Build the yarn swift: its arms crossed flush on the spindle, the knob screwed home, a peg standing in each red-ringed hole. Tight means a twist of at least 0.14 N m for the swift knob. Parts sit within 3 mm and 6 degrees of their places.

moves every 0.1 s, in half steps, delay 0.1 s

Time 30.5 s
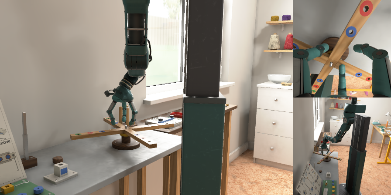C509 R472578568500600500587500549068t500455652i535520652m463521652e489507513

R449462436516470498500i501501500
R432482415520458498500
R420494401522450499500
R415500394518448500500
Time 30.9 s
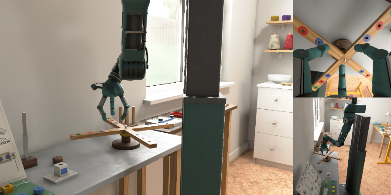C509 R460571554499599513573491568068t500457652i536521652m463521652e486515496

R415500394513448501500
R415500396510448500500
R415502396508446500500
R415502396506446499500
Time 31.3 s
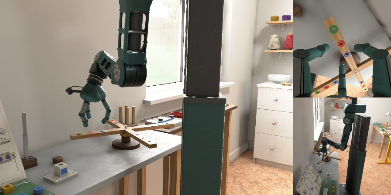C509 R442571532493597523542482589068t500457652i536521652m463521652e486518479

R416502398504448499500
R417500404502450500500
R425502412502454498500
R441508431499464494500
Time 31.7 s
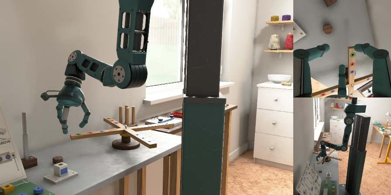C509 R425571511486596522507478597068t500457652i536521652m463521652e485519474

R459520454496476491500
R479544478493488489500
R490568494492496490500
R496582501493500489500
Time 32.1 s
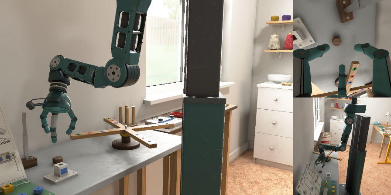C509 R418578502490598518490481598068t500457652i536521652m463521652e480518476

R498582500496500491500
R500564500496500493500
R500542500496500493500
R500518500497500495500
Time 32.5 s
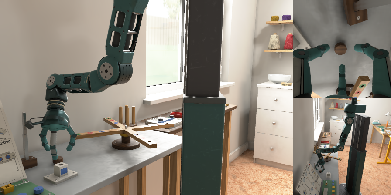C509 R418593502497599515489485598068t500457652i536521652m463521652e474517479

hold
R500500500
hold
hold
R500514500t500502500i498499500m502499500
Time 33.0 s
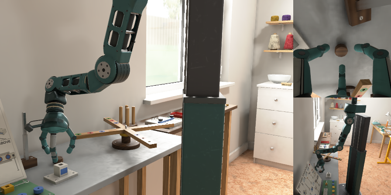C509 R418594502499599514489486598068t500457652i536521652m463521652e471516480

R500528502t500508500i493496500m507496500
R500530502t500511500i490494500m510494500
R500520500t500511500i490494500m510494500
R500510500t500511500i490494500m511494500
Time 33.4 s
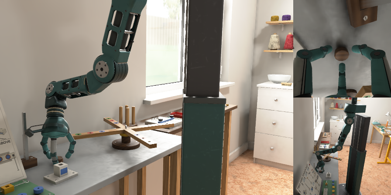C509 R418599503499599514489486598051t500466652i529517652m470517653e470516481

Rt500502500i499500500m501499499
Rt500504499i495497498m506497498
Rt500507498i491495496m510494496
Rt500510497i487492495m513492495
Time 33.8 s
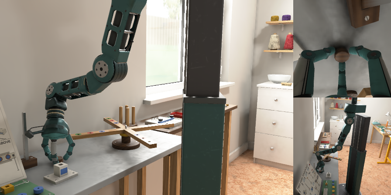C509 R418600503499599514489486598037t500473652i523513651m477513651e469516481

R500498500500500502500
R500488498501500504500
R502474498504500507500
R502450498507496511500
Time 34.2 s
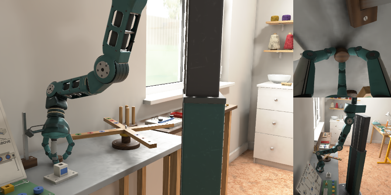C509 R417598502497599514489485598032t500474651i521512651m479512651e471516481

R504428491508486517500
R507414478511466522500
R511410465518444525500
R514410452527422529500
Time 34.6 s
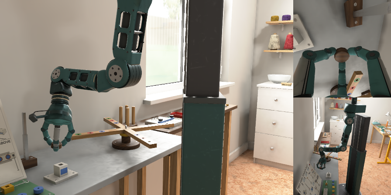C509 R418583500481596519475476594032t500474651i521512651m479512651e481518475

R516414443536404531500
R517430437539396526500
R514450435540394516500
R512472436542396505500
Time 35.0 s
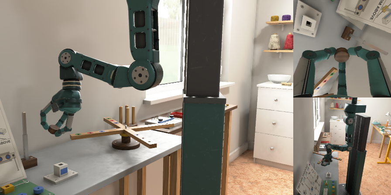C509 R420566487449584517431448550032t500474651i521512651m479512651e498519467

R511490438540398495500
R511498438541398489500
R510500436541400489500
R510500436540400487500
